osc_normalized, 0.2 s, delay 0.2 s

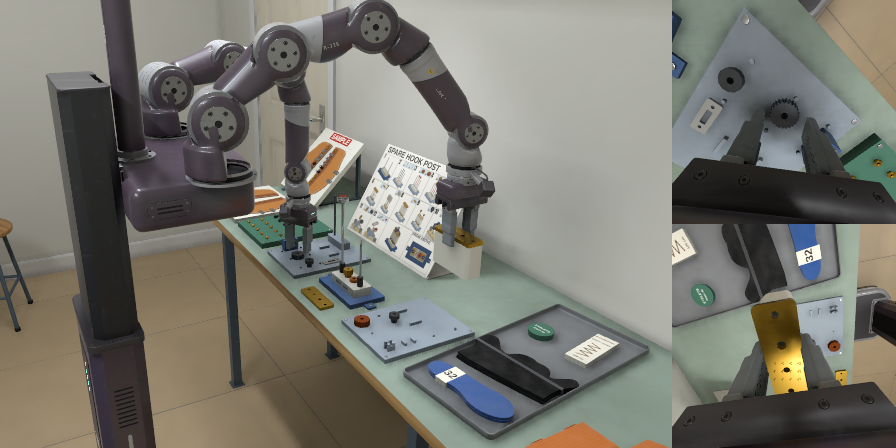R 506 -335 259, 0 1 -100, -100 -1 0, 39. L 407 226 46, 0 0 -100, -50 87 0, 46. Base. Camera -273 -1250 742, 44 82 -36, 88 -47 1

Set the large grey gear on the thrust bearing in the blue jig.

[0.000, 0.000, 0.000, 0.000, 0.000, 0.000, 0.99, 0.000, 0.002, -0.005, -0.003, -0.002, 0.000, 0.02, 0.000, 0.000, 0.000]
